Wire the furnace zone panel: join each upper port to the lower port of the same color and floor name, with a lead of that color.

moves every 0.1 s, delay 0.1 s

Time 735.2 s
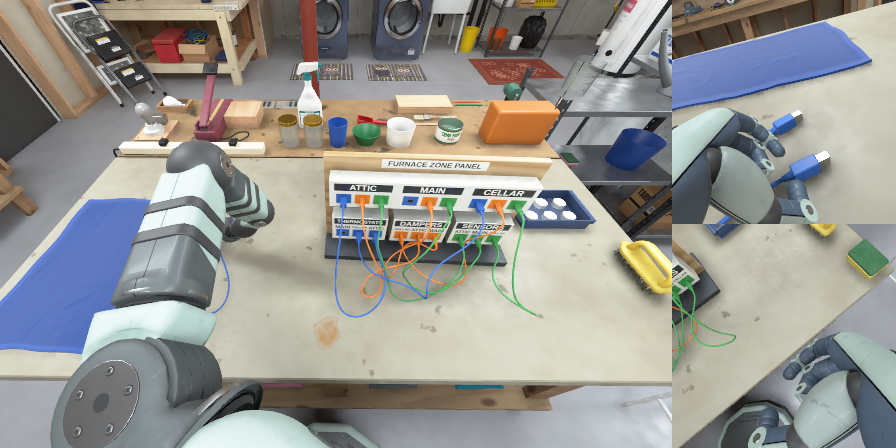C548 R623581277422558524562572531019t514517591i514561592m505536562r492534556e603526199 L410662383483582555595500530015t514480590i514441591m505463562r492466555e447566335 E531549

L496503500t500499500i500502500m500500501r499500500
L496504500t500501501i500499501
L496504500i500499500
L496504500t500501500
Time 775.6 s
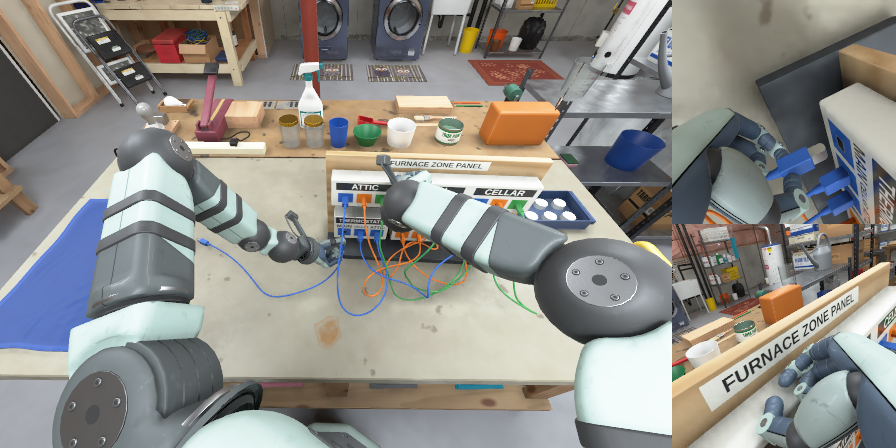C548 R535603379471549582594497534005t514527591i515552592m504537562r492534555e555552279 L505649365589507546506400503002t513472591i515452593m505462552r491463546e436559332 E531549

hold
L503500495496502495500
Rm502500501 L505501490493504490500
L503501493495503492500
Rr501499500 L502500497
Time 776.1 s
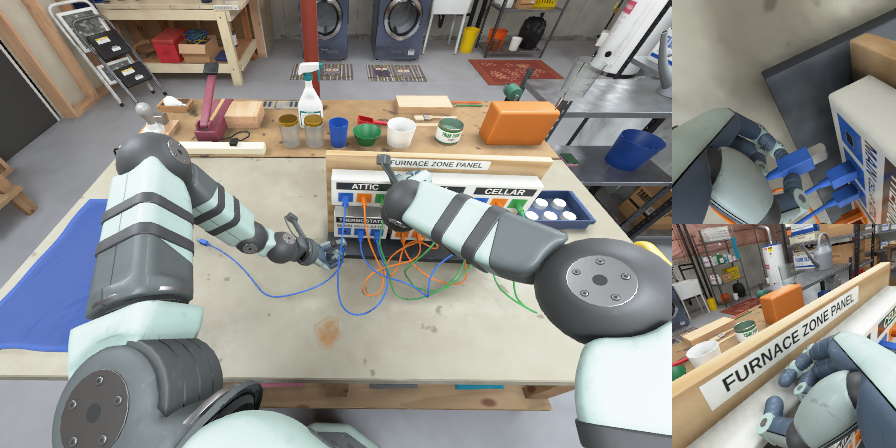C548 R535603379471549582594497535005t514527591i515552592m505537563r491534556e555552279 L506650363590503543499400508002t513472591i515452593m505462552r491463546e434561331 E531549

R499512496
Rm502499500
hold
Rm502499499
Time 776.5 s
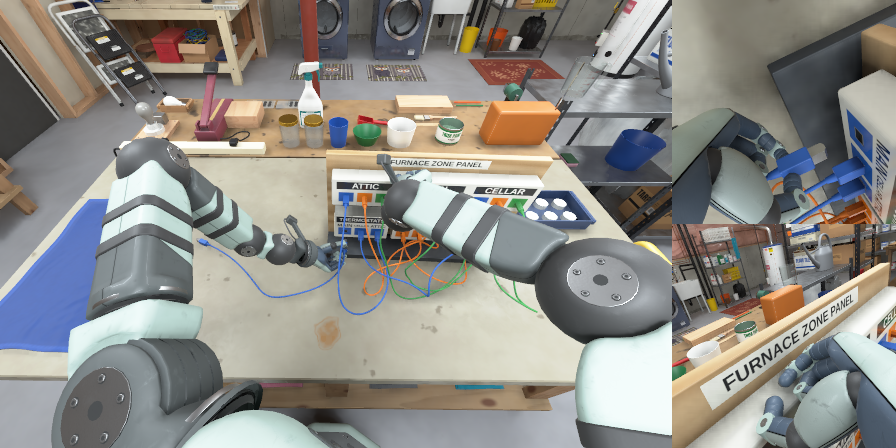C548 R535603379471549582594497535005t514527591i515552592m505537563r492533556e555552278 L507650362591501542497400509002t513472591i515452593m505462552r491463546e433562331 E531549

hold
L501499500
hold
Rm502499498
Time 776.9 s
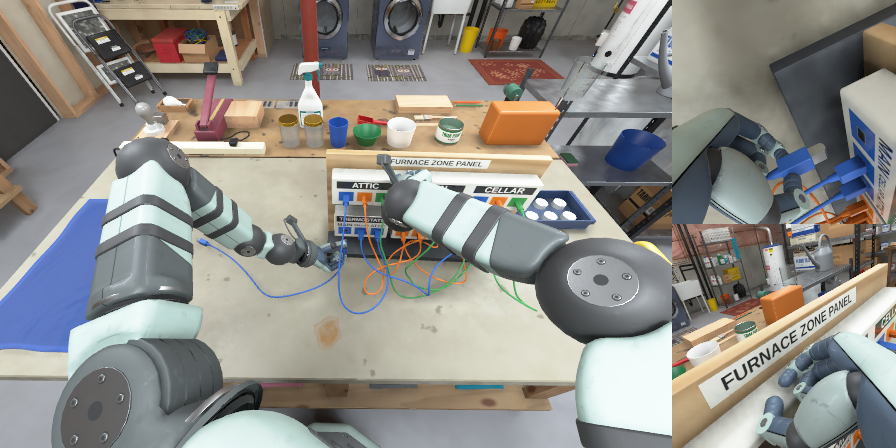C548 R535603379471549582594497535005t514527591i515552592m505537563r492533556e555552278 L507650362591501542497400509002t513472591i515452593m505462552r491463546e433562331 E531549

R498511496
hold
hold
hold
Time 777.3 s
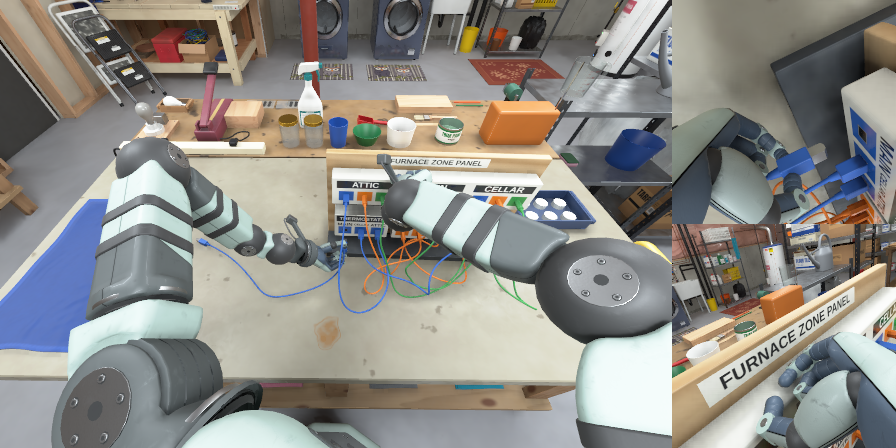C548 R535603379471549582594497535005t514527591i515552592m505537563r492533556e555552278 L507650362591501542497400509002t513472591i515452593m505462552r491463546e433562331 E531549

hold
hold
R499509500m501500500
R499510499 L500500502501500501500
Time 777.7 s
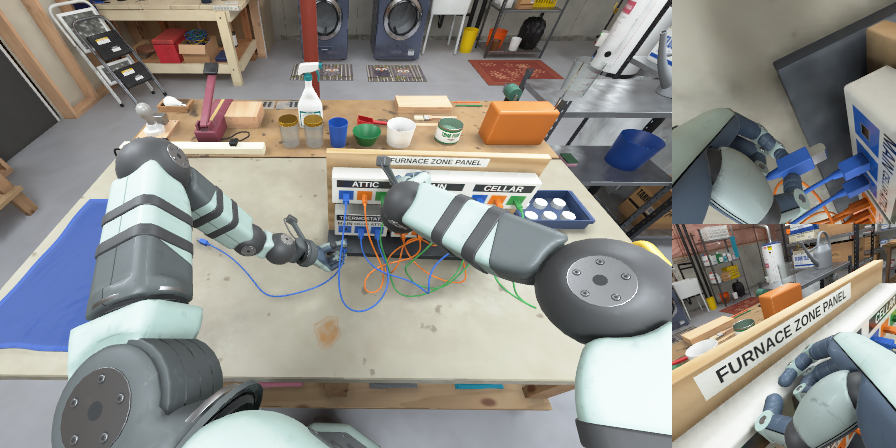C548 R535604378471549582594498534004t516528590i516552591m507536561r492533556e555553279 L506649363591501542497400509002t513472591i515452593m505462552r491463546e433562332 E531549

R499511499t499502500i500498500m498501500r500501499 L500499503501499501500
Rt499505498i500495498m498501498r500500498 L500499505501499501500
R498512499t499508497i500493497m498500497r500500497 L500499505501499502500
L500499505
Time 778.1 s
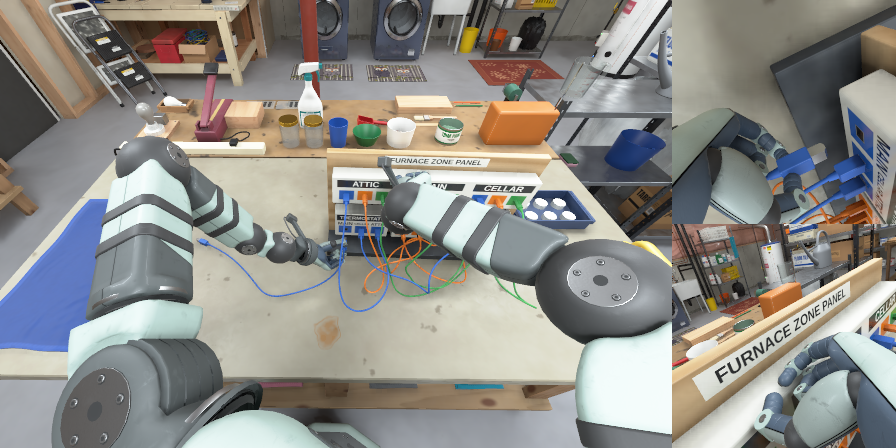C548 R535604379471548583594499534002t517529590i516551590m506536561r492534555e556553279 L506649364590501543498400508002t513472591i515452593m505462552r491463546e433562332 E531549

Rt499503499i500496500m500500497r500500497 L500500505
R496511498t498499501i499500502 L500500506
R496512498t498497502i499501503m500500497r500500498 L500500505
Rt498496502i499502503r500500498 L501500505
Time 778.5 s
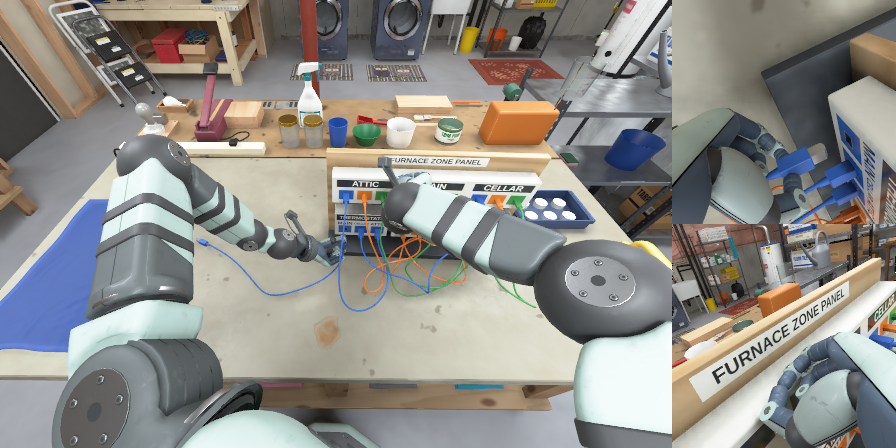C548 R535604379471548583594498534000t517535587i517546588m506536557r492534552e555553279 L506649366590502543499400507002t513472591i515452593m505462552r491463546e434561332 E531549

Rt498495502i499503503m500501499r500501499 L501500505
Rm500501501 L500500505
Rt498496502m500500502r500501501 L500500505
Rt498496502i498502502m500500503 L501499505
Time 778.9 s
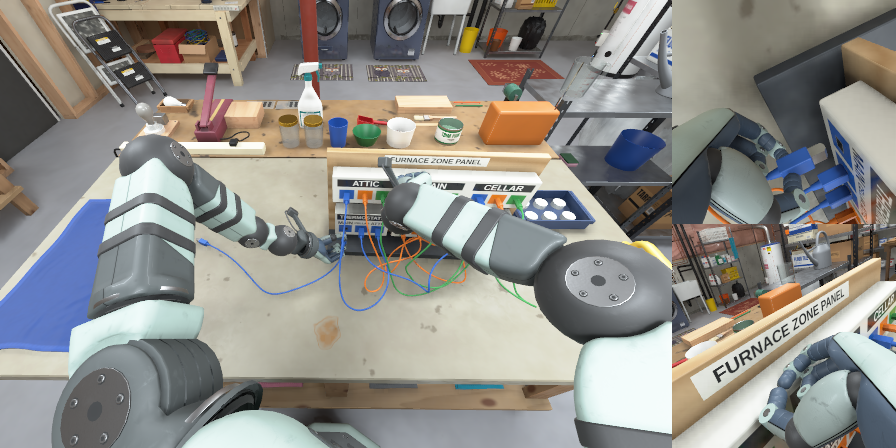C548 R535604379471548583594498534000t516532588i517548589m505537556r492534550e555553279 L506649369590502543499400507002t513472591i515452593m505462552r491463546e434562332 E531549

Rr500500502 L501499504
Ri499502502m500500502
Rr500499502 L500500502
Rm500500501 L501500502
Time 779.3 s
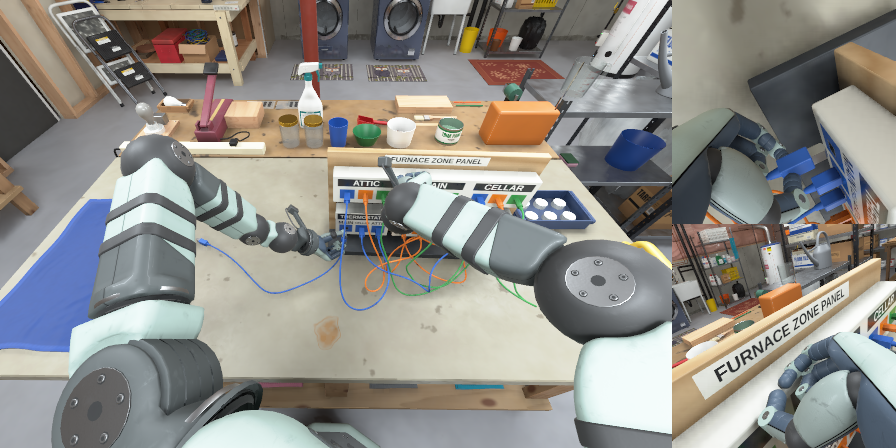C548 R535604379471548583594498534000t516531589i516549589m505537559r492534552e555553279 L506649370590502543499400507002t513472591i515452593m505462552r491463546e435562332 E531549

Rm500500501 L502500502
Rr500500501 L501500502
Rm500500501 L500500502
L500499503
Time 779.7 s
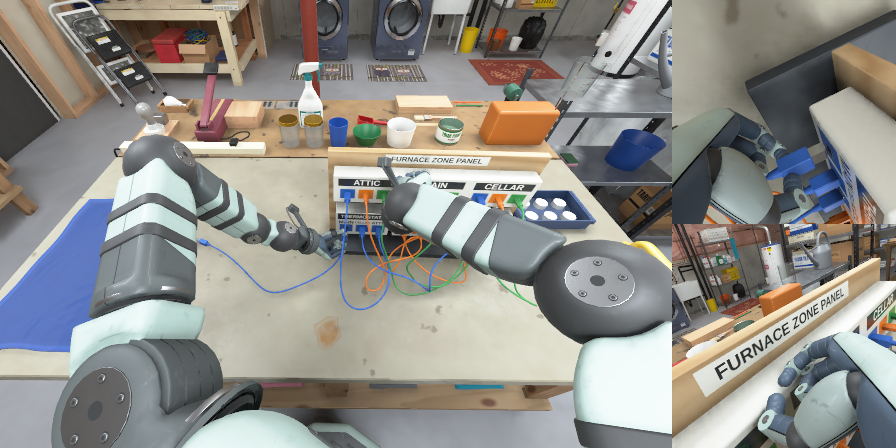C548 R535604379471548583594498534002t515529590i517550590m505537560r492534553e555553279 L506649371590502543499400507002t513472591i515452593m505462552r491463546e435562332 E531549

L501499503
Rt500499500i498501502m500500502r500500502 L501499502
Ri498501502
Ri498501502
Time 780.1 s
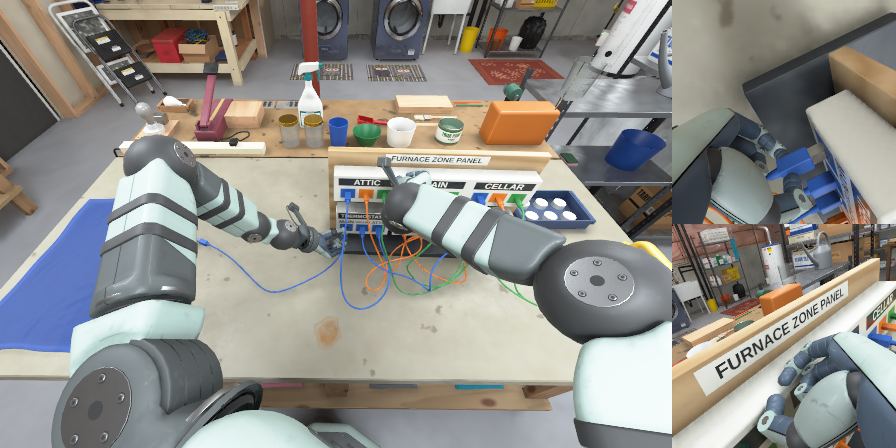C548 R535604379471548583594498534003t514528590i517551590m505537561r492534554e555553279 L506649372590502543499400507002t513472591i515452593m505462552r491463546e436562332 E531549

Ri498500503
hold
Ri497499502
hold
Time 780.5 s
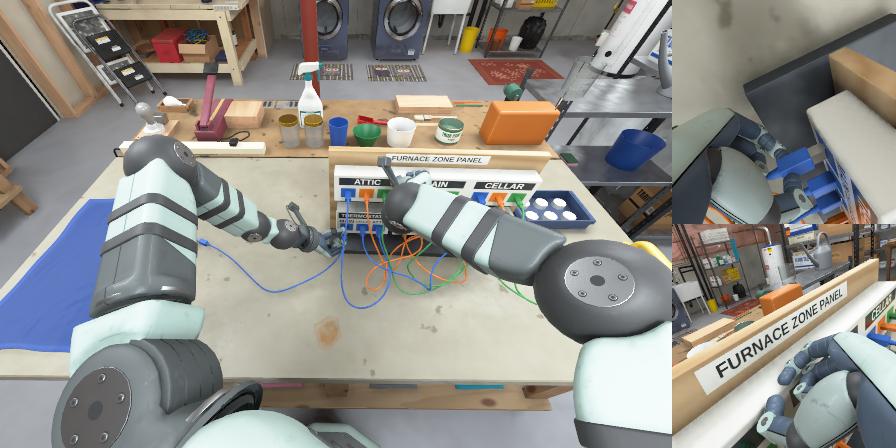C548 R535604379471548583594498534004t514528590i517552592m505537562r492534556e555553279 L506649373590502543499400507002t513472591i515452593m505462552r491463546e436562332 E531549

L501500500t502488495i502512493r500501501
Ri497499501 L501500502499500498500t503484492i503516490m500500501
L501499505499501497500i503516489
R497513495i497499501 L501498506498500498500
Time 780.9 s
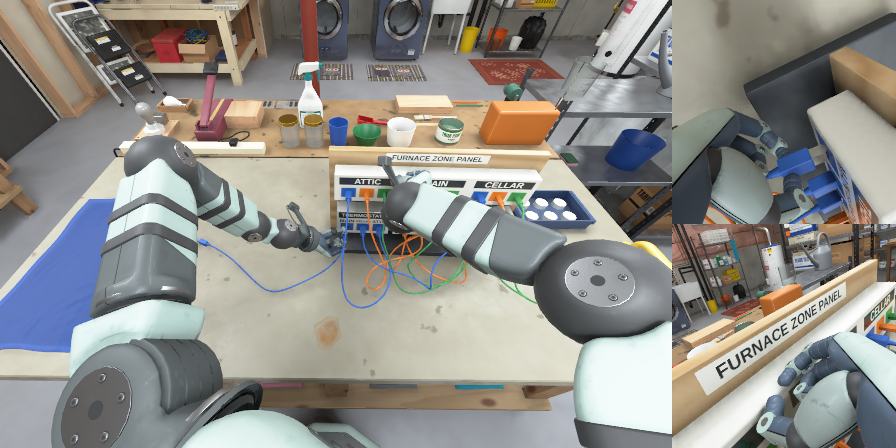C548 R535604379471548583594498534004t514527590i516552592m505537562r492534556e555553279 L506649373590502543498400508002t513472591i517453593m505462552r491464547e436562332 E531549

L501498507496500499500t504483490i503518488
L501498508496500500500t505480488i505520485
R501502500i500500499 L500497508496500500500t506477486i505522483m500500499
R500503499 L500496509496499500500t507475484i506524481
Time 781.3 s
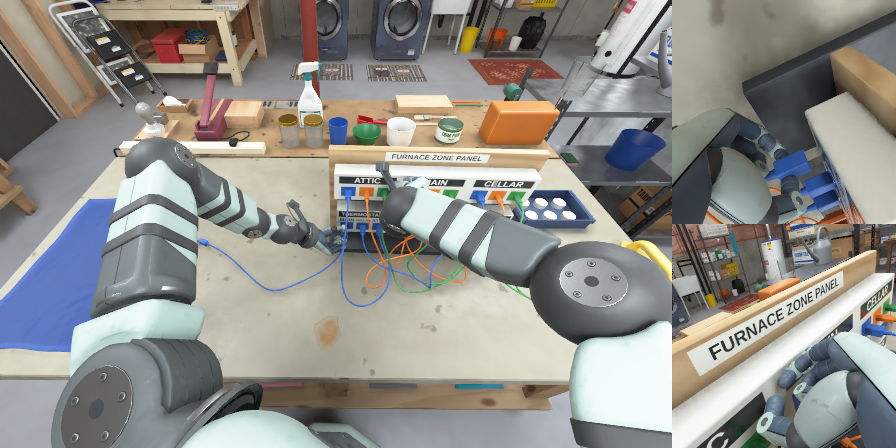C548 R534607378470550582594499535004t514528590i515551593m505537562r492534556e555554279 L506649375591502542496401513001t511472591i515453593m505462553r491464547e435563332 E531549

R500504500 L500496509497499500500t508474481i506525478
R500504501 L500496510498500500500t509472478i507527475
R500504500
R500504500 L500496510501499500500t511473479
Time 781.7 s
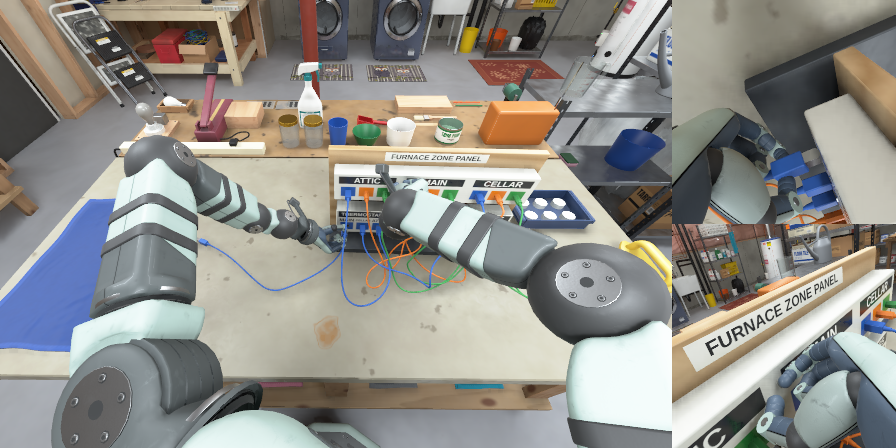C548 R534608378470549582594500535004t514528590i515551592m505537562r492534556e555555280 L506648376591505541497402520000t508470590i515453592m505462552r491464547e435562333 E531549

R500503500 L500496510
L500496511
L501496511
L502497511
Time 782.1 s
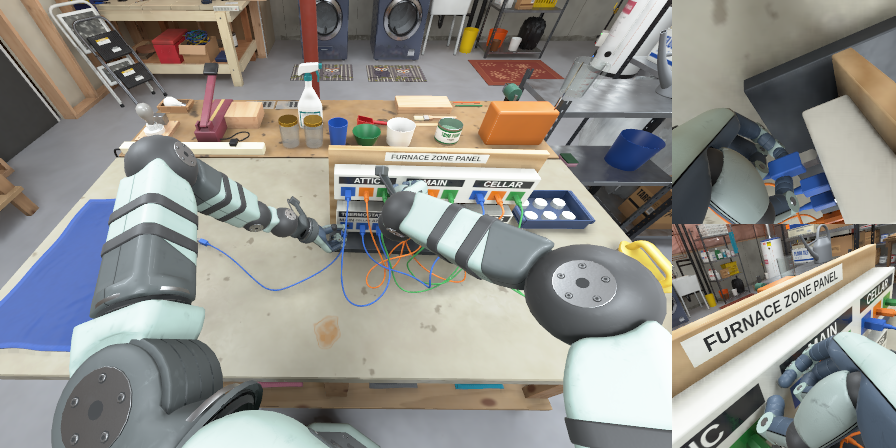C548 R534609378470549582594500535004t514528590i515551592m505537562r492534556e555556280 L506648376591506541497402521000t507469590i515452592m505462552r491464547e436562333 E531549

hold
hold
L500497510
hold
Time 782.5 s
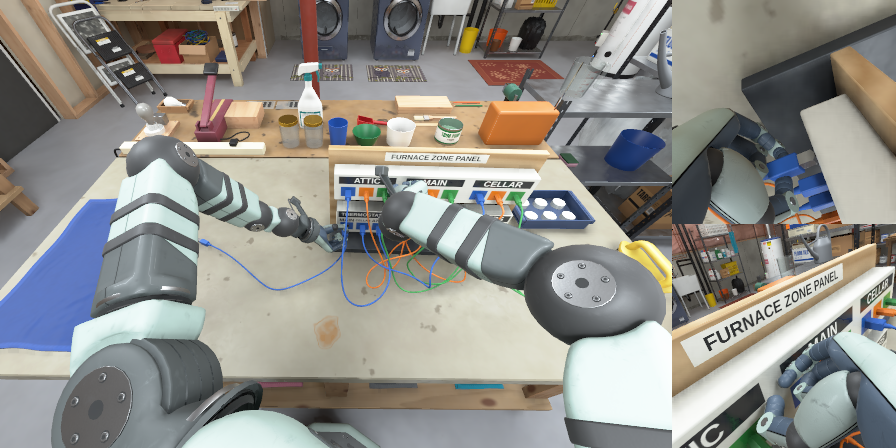C548 R534610378470549582594500535004t514527590i515551592m505537562r492534556e555556280 L507648376591506542497402521000t507469590i515452592m505462552r491464547e436562333 E531549

hold
L500499503500500500500
L500498506501500500500
L501498506501500500500
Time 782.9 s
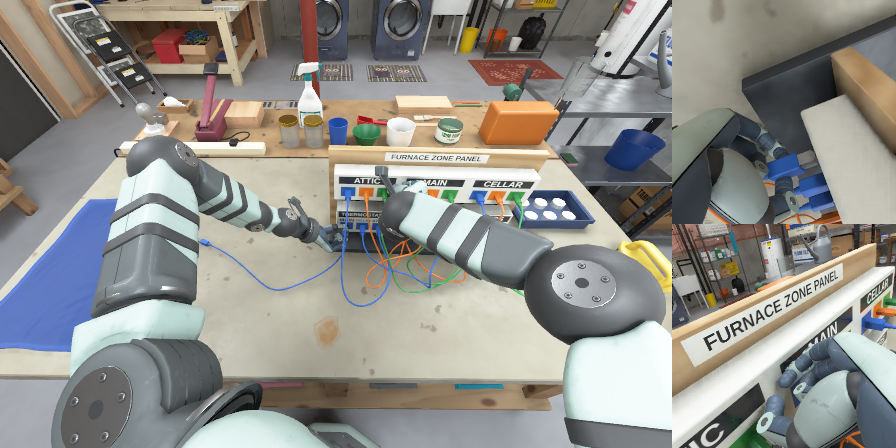C548 R534610378470549582594500535004t514527590i515551592m505537562r492534556e555556280 L507648376591506542496402521000t507469590i516452592m505462552r491464547e436562333 E531549

L501498504t512474480i506526478
Lt511481488i505521485m500501503r500500502
Ri500501500 L501498504t508495498i501505496m500502506r501502505
Lt506508501i499492499m500500505r500501505
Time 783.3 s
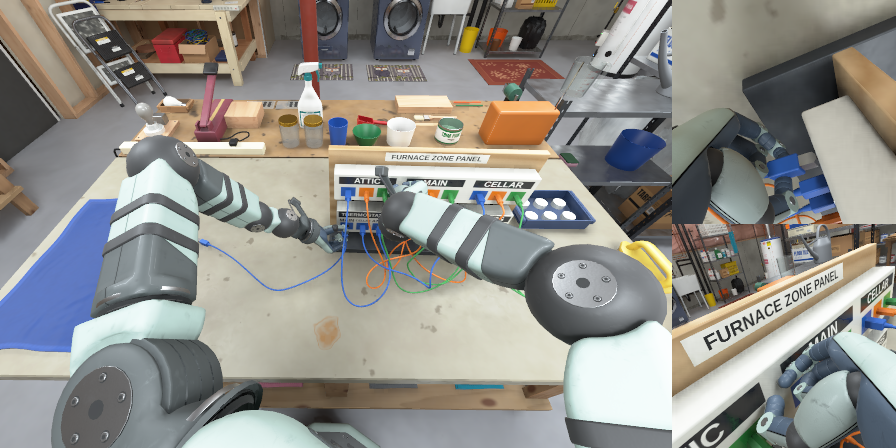C548 R534610378470549582594500534004t514527590i515551592m505537562r492534556e555556280 L507649376591506542497402521000t507469589i516452592m505463553r491464547e436562333 E531549

Lt506510502i499490500m500500508r500501505
Ri500501500 Lt507511501i499491499r500501504
Lt503505500i499495499m500501505
Lt501501499i499498499m499500503
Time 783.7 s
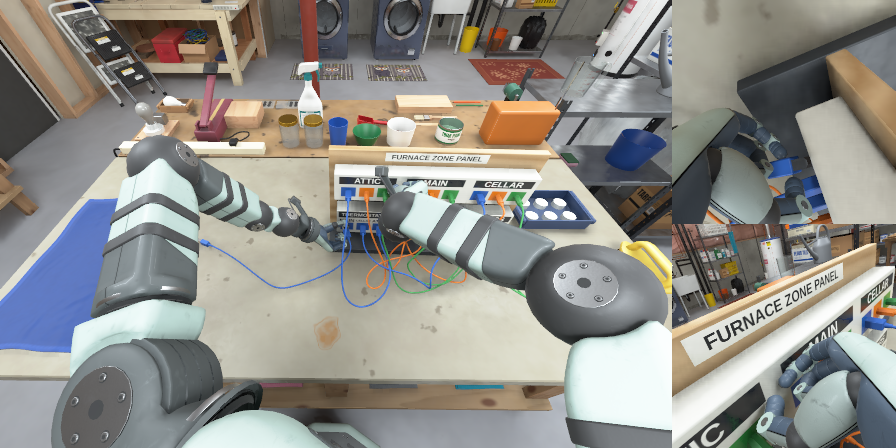C548 R534610378470550582594500534004t514528590i515551591m505537562r492534556e555556279 L507648377591505542496402521012t513478591i514442592m506464561r491466554e436562332 E531549

L500499497501500501500t499498499m500500501
L499500493506499502500t500494498i501506499m500500498r500499499
L498501488512498502500t500499500i500501501m500500499r500500501
L497501486515497503500t500499500i500501500m500500499r500500501
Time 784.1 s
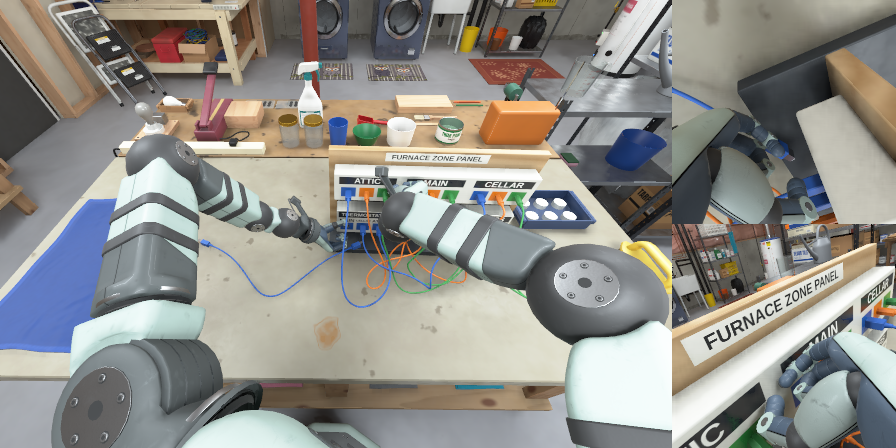C548 R534610377470550582594500534004t514528590i515551591m505537562r492534556e555556279 L507648375590505543498401517012t514478590i514441591m505464563r492466555e436561332 E531549

Ri500502501 L497501487514497503500t500502501i500500501
L498500491508498502500
L499500496t500502500
L500499499501500500500
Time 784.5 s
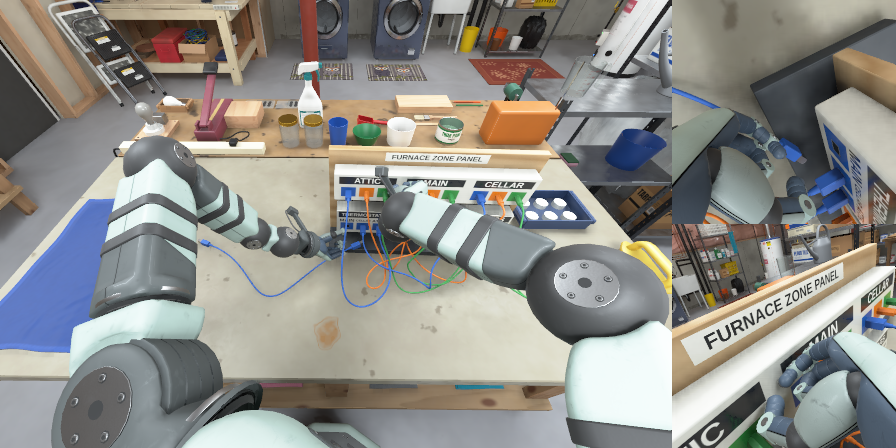C548 R534610377470550582594500534004t514528590i515551591m505537562r492534556e555556279 L506649371588501547501400499011t515478590i514443592m505464562r492466556e435562332 E531549

Ri499501501 Lt500498500i500502500
Lt500495500i501505500
Li501505500
Li501505500
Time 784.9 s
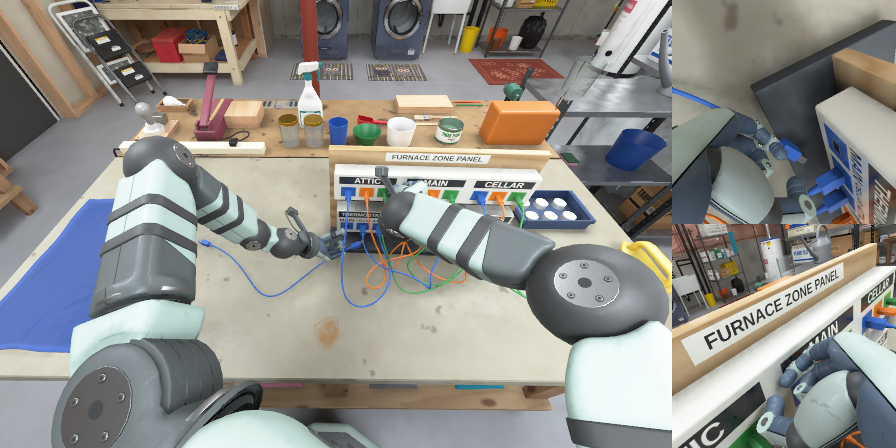C548 R534610378470549582594500534004t514528590i515552592m505537562r492534556e555556279 L506649371588500547501400498009t515476590i515445592m505464562r492466556e435562332 E531549

Li500505500
Lt500499500i500505500
Lt500498500i500505500
Lt500497500i501505500
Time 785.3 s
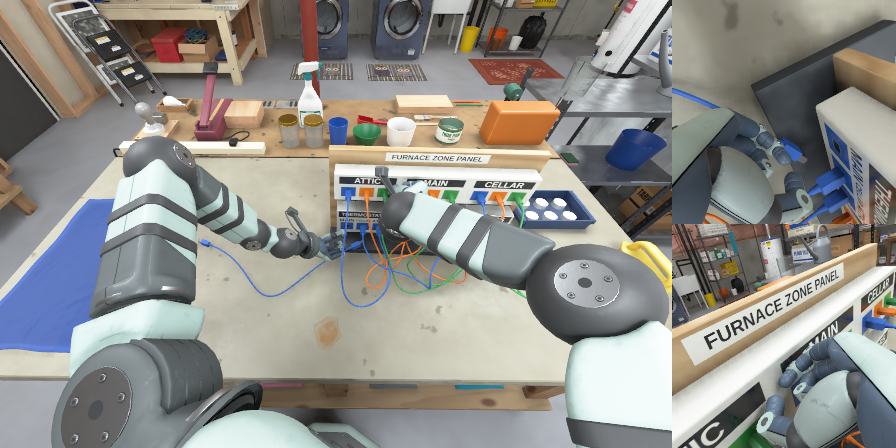C548 R534610378470549582594500534004t514528590i515552592m505537562r492534556e555556279 L506649371588500547501400498003t515473590i515451592m505464562r492466556e435562332 E531549

Lt500496500i501505499
Lt500496500
Lt500496500
Lt500496500i500501500
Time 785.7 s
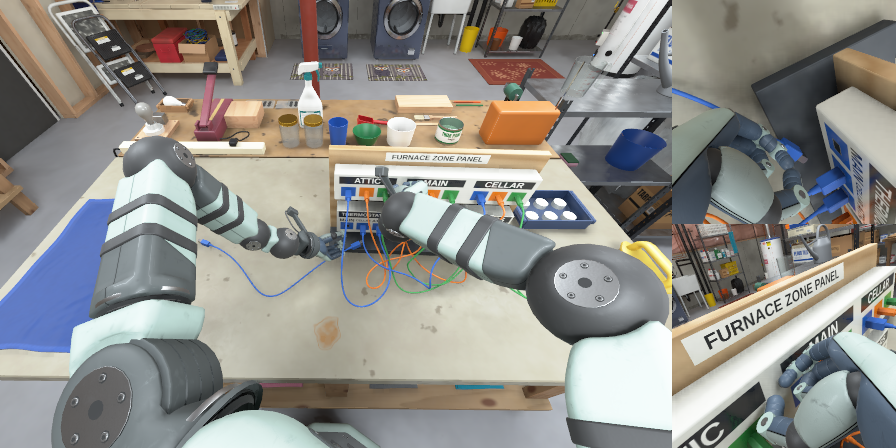C548 R534610378470549582594500534004t514528590i515552592m505537562r492534556e555556279 L506649371588500547501400498000t515469591i516457592m505464562r492466556e435562332 E531549

Lt500496500
Lt500495500
Lt500498498i500503498m500500499r500500499
Lt501498498i501504498m500500498r500500498
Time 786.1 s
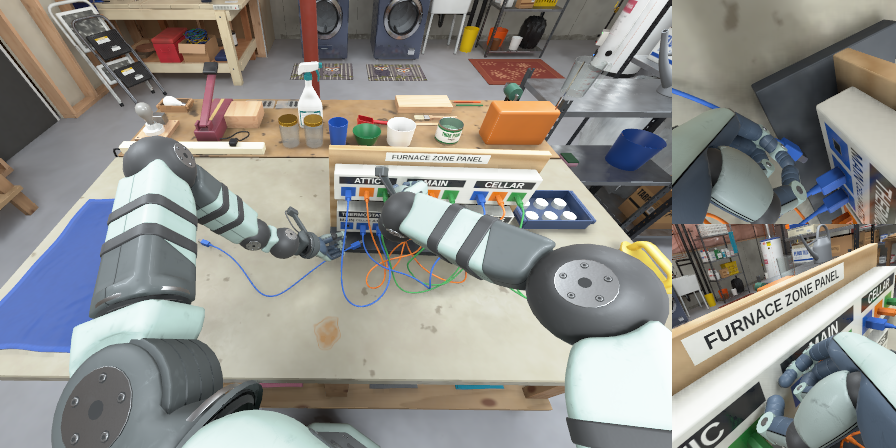C548 R534610378470549582594500534004t514528590i515552592m505537562r492534556e555556279 L506649371588500547501400498000t514466591i516456592m505464562r492466556e435562332 E531549

Li501504498m500500497r500500497
hold
Lm500500498r500500498
L500499500t500497499m500499498r500499498
Ri500501501 L500499502498499500500
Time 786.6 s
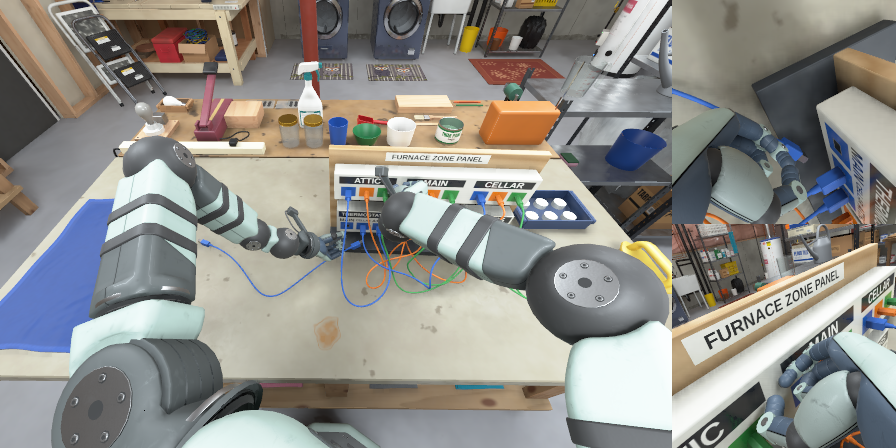C548 R534610378470549582594500534004t514528590i515552592m505537562r492534556e555556279 L506649371588500547501400498000t515467591i517458591m505464559r492466553e435562332 E531549

L500498505495499500500t500498499i500502499
L500497506493500500500
L500497506492500500500
L501498505492500500500
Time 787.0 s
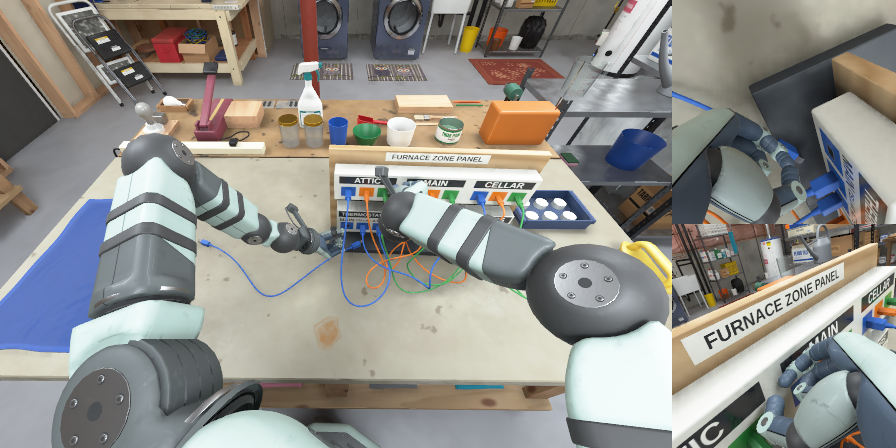C548 R534610377470550582594500534004t514528590i515552592m505537562r492534556e555556279 L506648373588503547501400505000t514467591i516458592m505463557r492465551e435561332 E531549

L501497505493500500500
Ri500501500 L501497506494500501500
L501498506496500501500
L500499506498500500500
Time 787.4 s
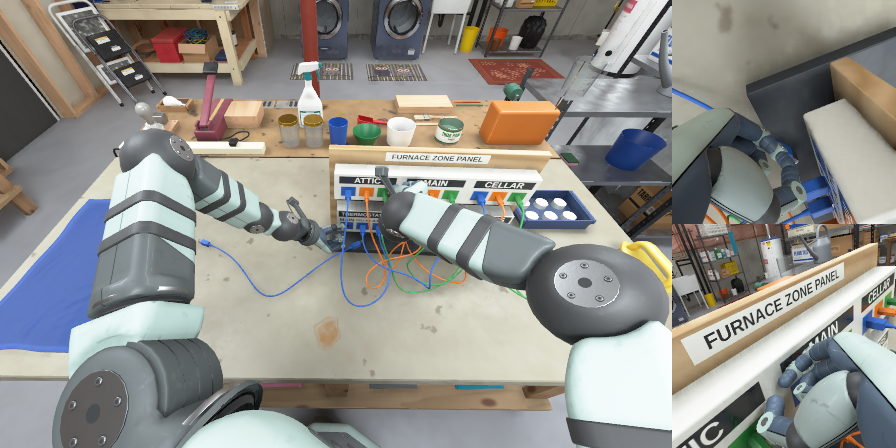C548 R534610377470550582594500534004t514528590i515552592m505537562r492534556e555556279 L506648376588509546501401516000t514467591i516458592m505463557r492465551e436559331 E531549

L499498505499500500500i500501499
L500498506t500499499
L502498506
L502499505
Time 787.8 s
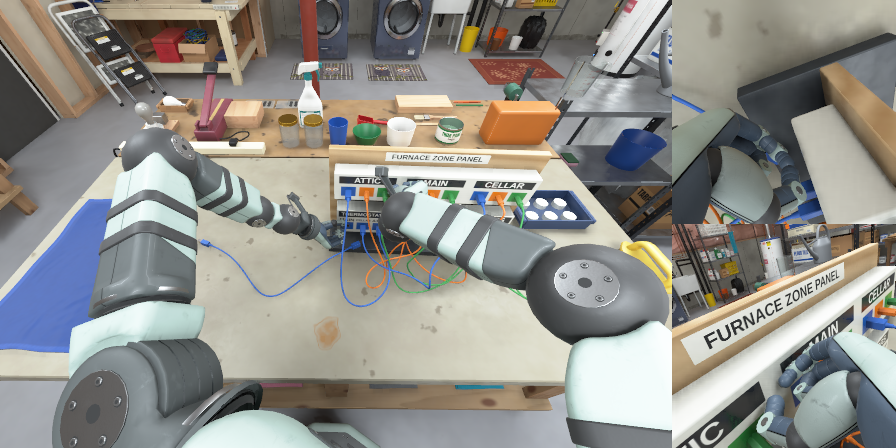C548 R534610377470550582594500534004t514528590i515552592m505537562r492534556e555556279 L506647379588510546502402518000t514467591i516457592m505463557r492465551e437559332 E531549

L502500505
L501501503
L501500502t502493496i502507495
L501499501t504482488i504516487
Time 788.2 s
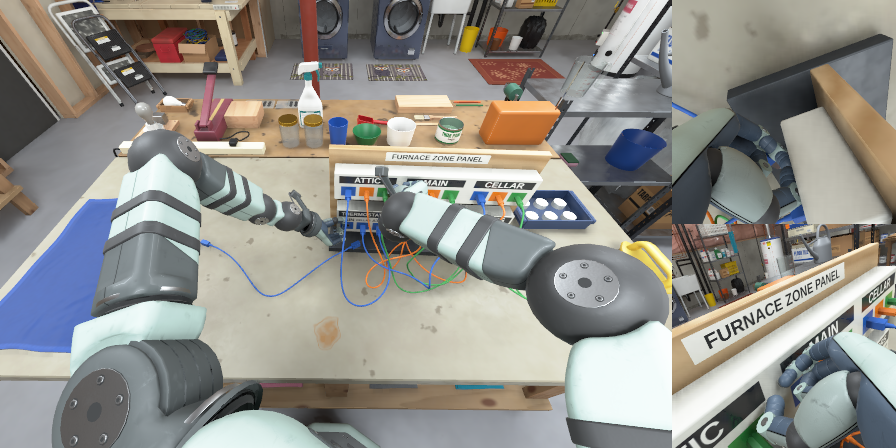C548 R534610378470549582594500534004t514528590i515552592m505537562r492534556e555556279 L506648381588510546502402518000t513467590i516457591m505463557r492465551e438560332 E531549

Lt506475479i506522478m500500498r500500498
Ri499500500
Lm500500498r500500498
Lt507475479i506523478m500500498r500499498
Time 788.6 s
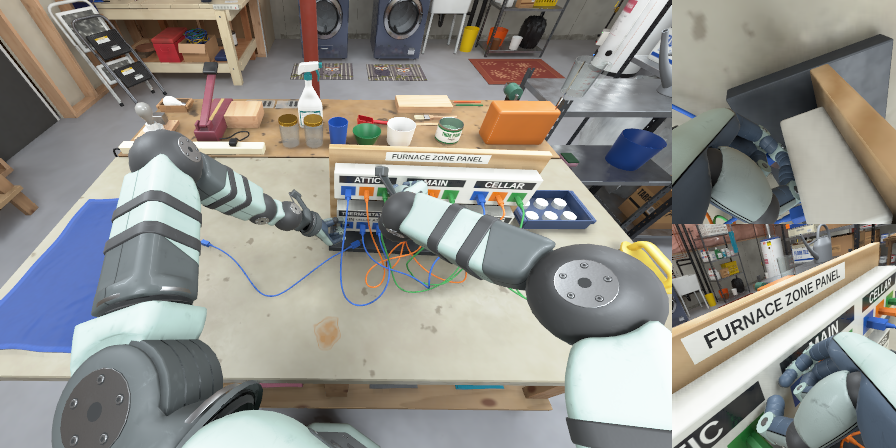C549 R534610378470549582594500535004t514528590i515552592m505537562r492534556e555556279 L506648381588510546502402518000t513465590i516458591m505463556r492465549e438560332 E531549

Ri500499500 Li506523477m500500498
Lt506477481i505521480
Lt505481486i504517485
hold
Li504518485m500500501r500500501
Lt505481485i504518484
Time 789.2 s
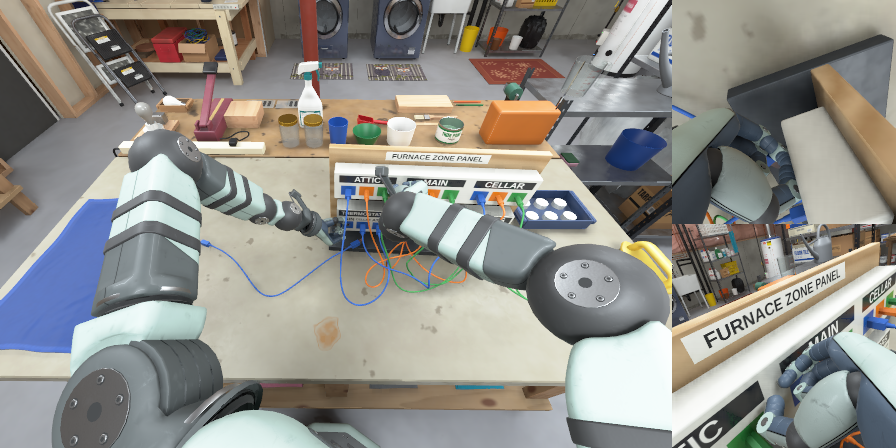C549 R534610378470549582594500535004t514528590i515551592m505537562r492534556e555556279 L506648381588510546502402518000t513464590i516458591m505463554r492464548e438560332 E531549

Lt504483487i504516486m500499498r500499498
Lt504486489i504513489m500500498
Lt503489491i503510491m500500498
Lt503492494i503507494m500499498r500499498
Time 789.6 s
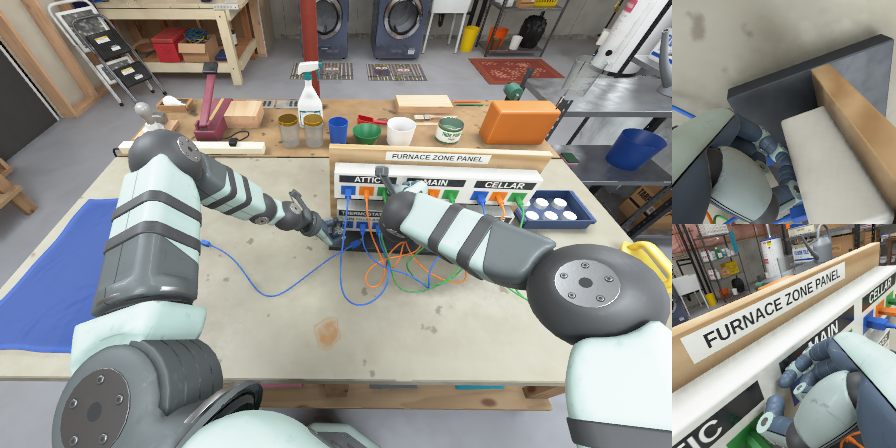C549 R534610377470550582594500535004t514528590i515551592m505537562r492534556e555555279 L506648381588510546502402518000t513465590i516458591m506462552r492463546e438560332 E531549

Lt502497497i502503497m500499498
Lt501501499i501499500
R500498497 L499499497m500501502r500501502
R500496495 L498499495m500501504r500501503
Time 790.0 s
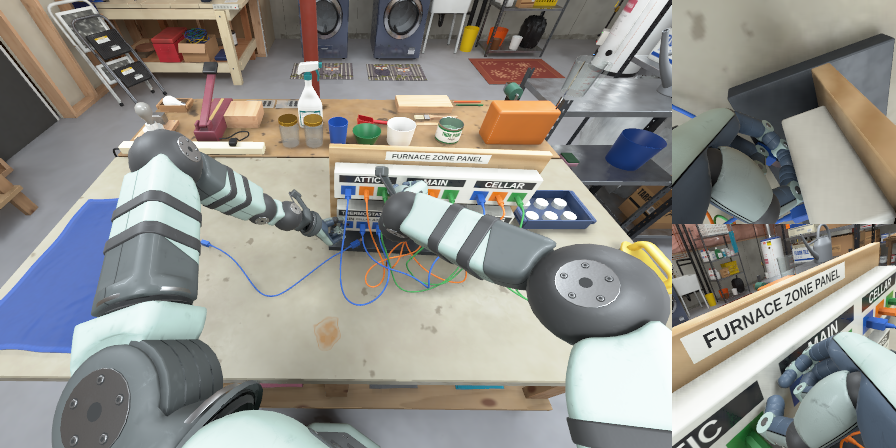C549 R534610377470550582594500535004t514528590i515551592m505537562r492534556e555555279 L506648381588510546502402518000t514466589i518457591m506462551r492463545e438560332 E531549

R500493491e509500499 L494498493m500501505r500501504
R500489487e512498498 L488497491t502489493i502510492m500501504r500501503
R500485484 L482496489t505480484i505518483m500500502
R499479481i500501500 L477495489t505479482i505519481m500499498r500500499
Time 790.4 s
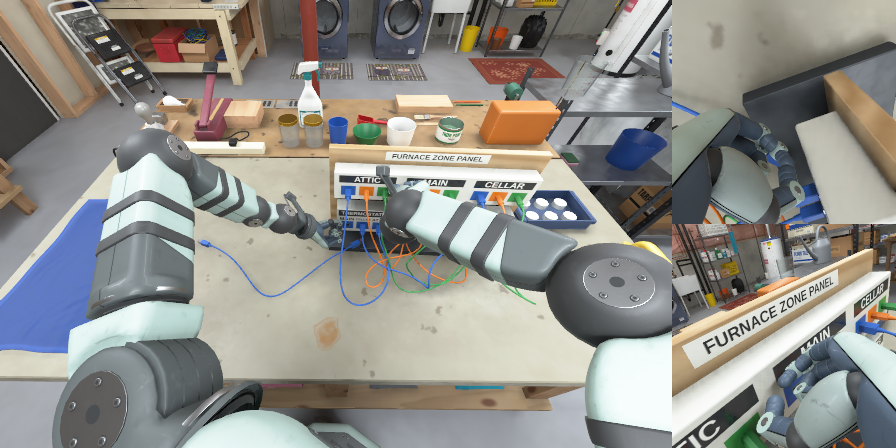C549 R534606374470550582594500535004t514528590i515551592m505537562r492534556e558554278 L502647378588510546502402518000t514465588i516458590m506463556r492465549e435559331 E531549

R501475478t500496501i500504500 L470492490t504483486i505515485m500500499r500500499
R504474476499499501500t499492501i499507499 L466489490t502497496i502501496m500500502r500501502
R512476475497499502500t499490502i499509500 L464487490t500513502i499486502m500501506r500502506
R522480475496499503500i499507500 L464485490t500519503i499481503m500500505
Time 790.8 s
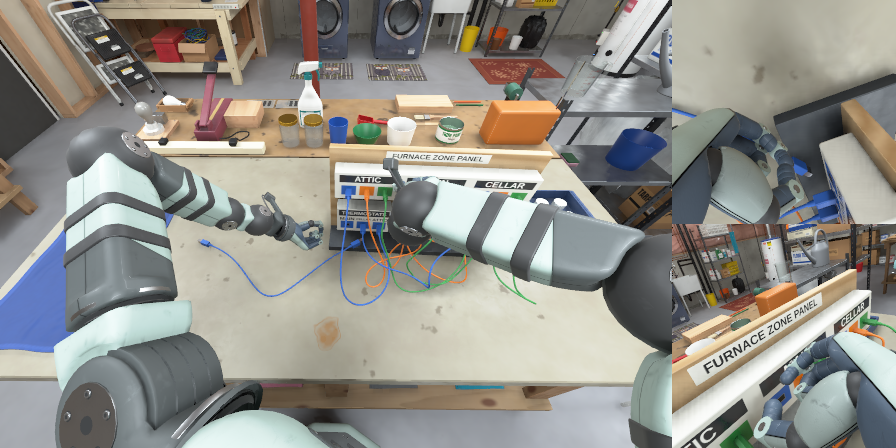C549 R536596365469550581593501535012t514522591i514556591m505537562r492534556e564546274 L489644374588510546502402518000t514465587i517456589m506463556r492466550e425555326 E531549

R533485476494498505500t500496499 L468486490498499501500t499516503m500500505r500500504
R543490477492497506500 L473489490495497502500i498493501
R548493476491496507500 L482493489492496504500t500501500
R550494475491496507500 L490497489489494506500i499501499
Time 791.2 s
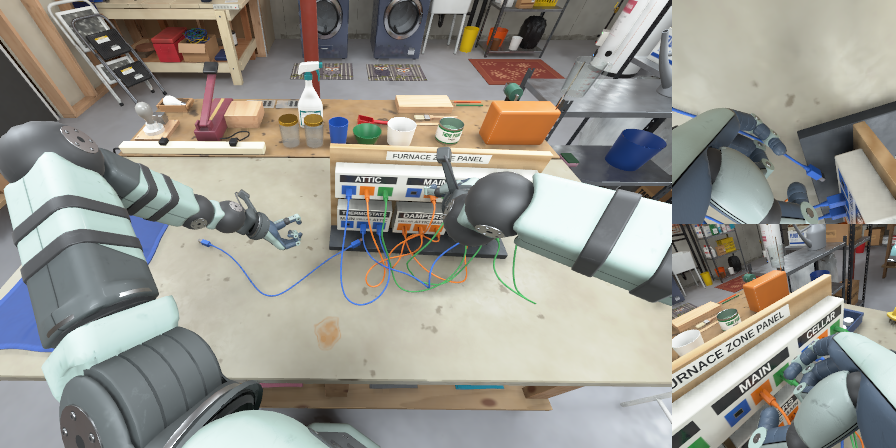C549 R551590355463556574592512538020t514517590i514562592m505537562r492534556e581538264 L475639370587514548503403523018t513482590i515439592m506463562r492466555e415549318 E531549

R548495473491496507500e545504461 L495500489487493507500
R545495470491496508500 L498502489485493507500t501499500i500501500
R543494467491496508500 L500503489485492508500i500501500
R540494464491496507500 L501503489485491508500t500499500
